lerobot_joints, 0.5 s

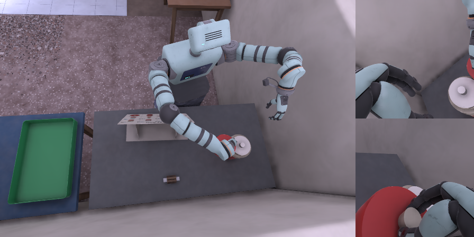R joints 117 40 -103 63 -46 73 96, 572 -18 261, -1 0 -100, -6 100 0, 24, tips 13 21 104, 20 57 105, 6 58 105. L joints 118 66 -60 92 128 -115 83, 519 161 471, 0 0 -100, -98 17 0, 39, tips 13 -13 104, 20 -65 106, 5 -65 105. Torso joints 222. Base. Camera 590 -414 1172, -26 21 -94, 38 92 10
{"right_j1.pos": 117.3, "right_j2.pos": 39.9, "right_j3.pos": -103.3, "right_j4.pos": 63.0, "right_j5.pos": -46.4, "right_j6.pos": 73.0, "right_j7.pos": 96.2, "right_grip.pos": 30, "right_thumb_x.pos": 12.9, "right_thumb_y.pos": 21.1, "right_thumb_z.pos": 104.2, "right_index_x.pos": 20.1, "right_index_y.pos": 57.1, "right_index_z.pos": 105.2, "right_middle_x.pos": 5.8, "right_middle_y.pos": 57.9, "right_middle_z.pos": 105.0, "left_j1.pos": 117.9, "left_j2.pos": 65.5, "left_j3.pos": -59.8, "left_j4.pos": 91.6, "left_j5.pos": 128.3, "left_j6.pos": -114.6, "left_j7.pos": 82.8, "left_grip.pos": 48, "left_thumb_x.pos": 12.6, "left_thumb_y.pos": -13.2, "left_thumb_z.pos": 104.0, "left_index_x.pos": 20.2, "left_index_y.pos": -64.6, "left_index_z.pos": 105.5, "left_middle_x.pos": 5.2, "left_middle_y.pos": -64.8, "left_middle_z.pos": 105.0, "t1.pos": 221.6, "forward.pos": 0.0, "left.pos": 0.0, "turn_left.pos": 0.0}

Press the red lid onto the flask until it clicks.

{"right_j1.pos": 122.3, "right_j2.pos": 20.1, "right_j3.pos": -105.3, "right_j4.pos": 40.2, "right_j5.pos": -46.1, "right_j6.pos": 69.5, "right_j7.pos": 118.4, "right_grip.pos": 11, "right_thumb_x.pos": 14.1, "right_thumb_y.pos": 37.3, "right_thumb_z.pos": 99.7, "right_index_x.pos": 18.8, "right_index_y.pos": 49.1, "right_index_z.pos": 103.4, "right_middle_x.pos": 5.4, "right_middle_y.pos": 49.6, "right_middle_z.pos": 102.3, "left_j1.pos": 117.9, "left_j2.pos": 65.5, "left_j3.pos": -59.8, "left_j4.pos": 91.6, "left_j5.pos": 128.3, "left_j6.pos": -114.5, "left_j7.pos": 82.9, "left_grip.pos": 48, "left_thumb_x.pos": 13.1, "left_thumb_y.pos": -12.6, "left_thumb_z.pos": 104.1, "left_index_x.pos": 20.3, "left_index_y.pos": -65.3, "left_index_z.pos": 105.3, "left_middle_x.pos": 5.2, "left_middle_y.pos": -64.6, "left_middle_z.pos": 104.9, "t1.pos": 221.7, "forward.pos": 0.0, "left.pos": -0.1, "turn_left.pos": 0.0}
